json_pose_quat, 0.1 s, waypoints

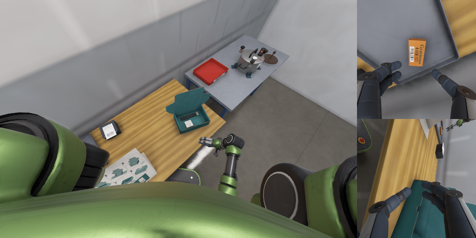R 361 -125 122, 17 85 -50, 10 49 87, 21, tips 0 -20 146, 12 18 147, -12 18 147. L 183 817 98, 25 5 -97, -18 98 0, 61, tips 0 40 145, 12 -39 146, -12 -39 147. Base. Camera 95 10 953, 46 6 -89, 12 -99 0
{"right": {"position": [0.361, -0.125, 0.122], "rotation": [0.050, 0.088, 0.861, 0.498], "gripper": 0.021, "thumb": [0.000, -0.020, 0.146], "index": [0.012, 0.018, 0.147], "middle": [-0.012, 0.018, 0.147]}, "left": {"position": [0.183, 0.817, 0.098], "rotation": [0.128, -0.089, 0.988, 0.012], "gripper": 0.061, "thumb": [0.000, 0.040, 0.145], "index": [0.012, -0.039, 0.146], "middle": [-0.012, -0.039, 0.147]}, "base": [0.000, 0.000, 0.000]}

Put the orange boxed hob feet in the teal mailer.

{"right": {"rotation": [0.049, 0.087, 0.861, 0.499], "index": [0.012, 0.018, 0.146], "middle": [-0.012, 0.019, 0.147]}, "left": {"position": [0.182, 0.815, 0.064], "rotation": [0.125, -0.087, 0.988, 0.009]}}
